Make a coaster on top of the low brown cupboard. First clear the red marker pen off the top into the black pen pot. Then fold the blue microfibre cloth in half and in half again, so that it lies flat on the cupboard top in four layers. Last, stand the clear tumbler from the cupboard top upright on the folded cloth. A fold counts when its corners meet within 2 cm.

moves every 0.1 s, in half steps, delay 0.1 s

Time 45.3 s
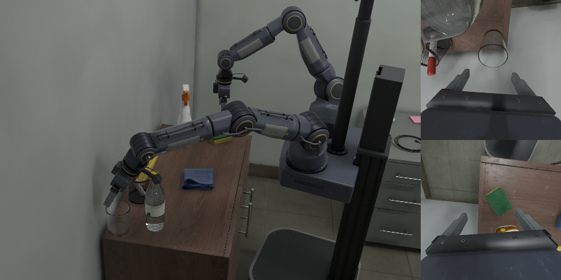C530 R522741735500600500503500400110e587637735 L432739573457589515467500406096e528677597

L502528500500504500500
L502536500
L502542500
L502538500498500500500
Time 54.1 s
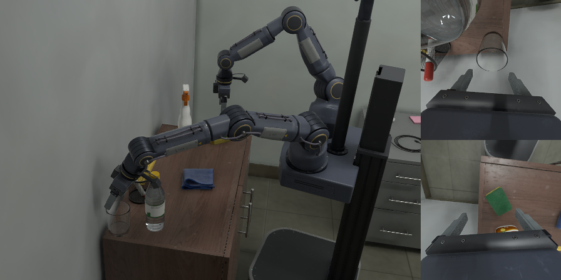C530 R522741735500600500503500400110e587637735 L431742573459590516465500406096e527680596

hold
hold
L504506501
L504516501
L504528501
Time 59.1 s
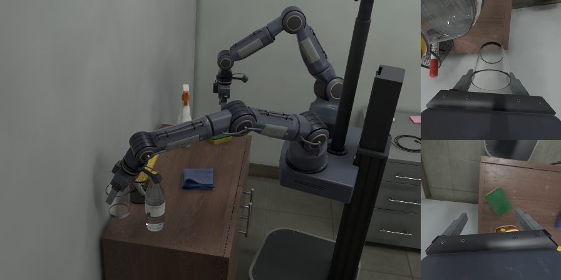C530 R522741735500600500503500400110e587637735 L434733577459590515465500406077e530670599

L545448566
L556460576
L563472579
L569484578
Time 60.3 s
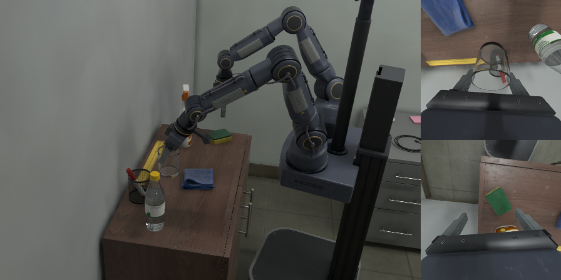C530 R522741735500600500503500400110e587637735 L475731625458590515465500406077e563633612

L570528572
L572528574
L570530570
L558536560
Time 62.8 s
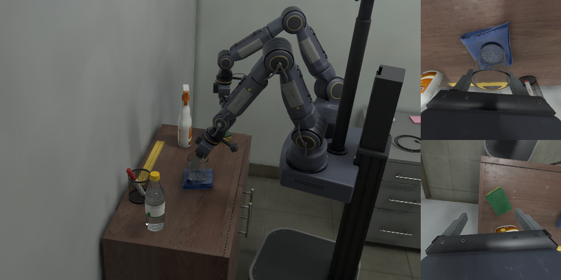C530 R522741735500600500503500400110e587637735 L495752646459590515465500406077e558632623

L502502502
L502502502
hold
hold
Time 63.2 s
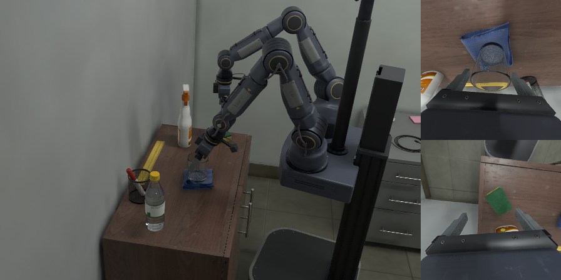C530 R522741735500600500503500400110e587637735 L495753646459590515465500406109e557633623

hold
hold
hold
L502492500
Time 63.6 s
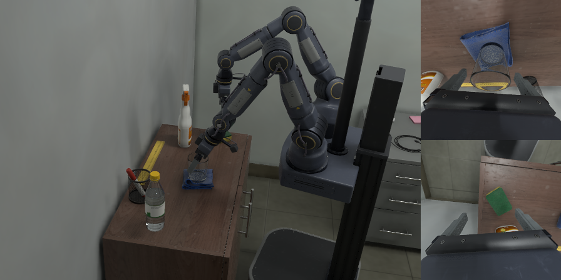C530 R522741735500600500503500400110e587637735 L495753646459590515465500406110e557633623

L502480500
L502460502
L504438501
L514422502
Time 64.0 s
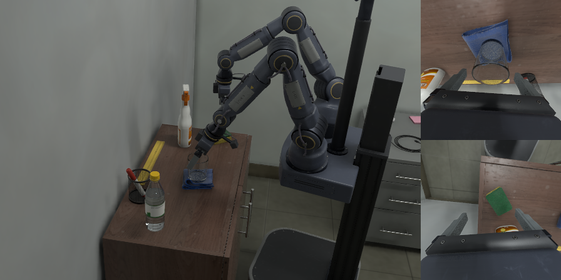C530 R522741735500600500503500400110e587637735 L495745646459590515465500406110e564630620

L529418502
L547424503
L561428503
L559442501
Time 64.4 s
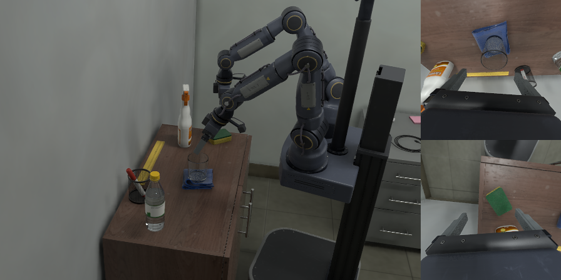C530 R522741735500600500503500400110e587637735 L506727647459590515465500406110e584627611

L545460501
L525480502
L510492502
hold
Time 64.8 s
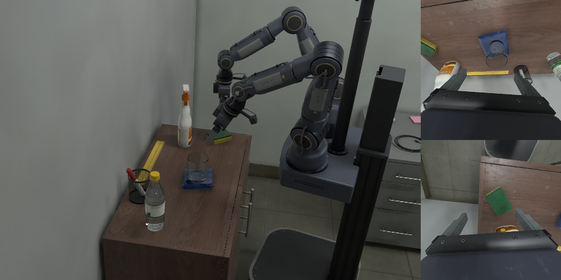C530 R522741735500600500503500400110e587637735 L510723647459590515465500406110e592628605

hold
hold
hold
hold
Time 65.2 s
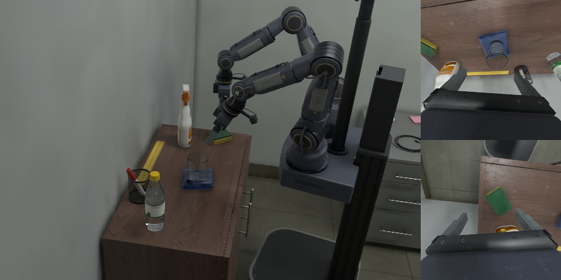C530 R522741735500600500503500400110e587637735 L510723647459590515465500406110e592628605

L502500500
hold
hold
hold
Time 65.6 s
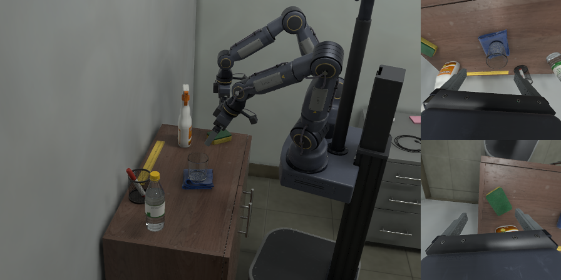C530 R522741735500600500503500400110e587637735 L510723647459590515465500406110e592628606

done
